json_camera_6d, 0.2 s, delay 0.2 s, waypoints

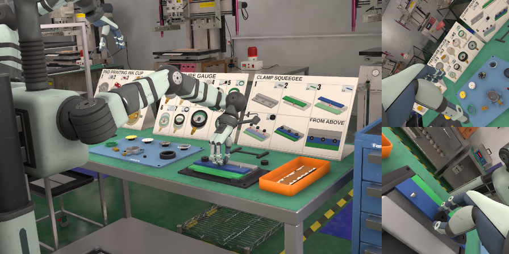R 103 109 1428, 7 97 23, -69 21 -69, 20, tips 13 23 104, 20 54 106, 6 56 106, -9 35 49. L -284 -288 1585, 6 97 24, -64 22 -74, 81, tips 13 10 103, 18 -89 104, 3 -89 105, -11 -90 102. Base. Camera 1298, -6 -97 -24
{"right": {"position": [0.103, 0.109, 1.428], "rotation": [0.722, 0.111, -0.683, -0.688, 0.214, -0.693], "gripper": 0.020, "thumb": [0.013, 0.023, 0.104], "index": [0.020, 0.054, 0.106], "middle": [0.006, 0.056, 0.106], "ring": [-0.009, 0.035, 0.049]}, "left": {"position": [-0.284, -0.288, 1.585], "rotation": [0.768, 0.107, -0.632, -0.638, 0.219, -0.738], "gripper": 0.081, "thumb": [0.013, 0.010, 0.103], "index": [0.018, -0.089, 0.104], "middle": [0.003, -0.089, 0.105], "ring": [-0.011, -0.090, 0.102]}, "base": [0.000, 0.000, 0.000]}

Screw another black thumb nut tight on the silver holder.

{"right": {"position": [0.102, 0.109, 1.427], "rotation": [0.452, 0.183, -0.873, -0.890, 0.163, -0.426], "gripper": 0.005, "thumb": [0.014, 0.024, 0.104], "index": [0.020, 0.051, 0.105], "middle": [0.006, 0.053, 0.105], "ring": [-0.009, 0.035, 0.051]}, "left": {"position": [-0.283, -0.288, 1.585], "rotation": [0.767, 0.107, -0.633, -0.639, 0.220, -0.737], "gripper": 0.081, "thumb": [0.013, 0.010, 0.103], "index": [0.018, -0.089, 0.104], "middle": [0.003, -0.089, 0.105], "ring": [-0.011, -0.090, 0.102]}, "base": [0.000, 0.000, 0.000]}
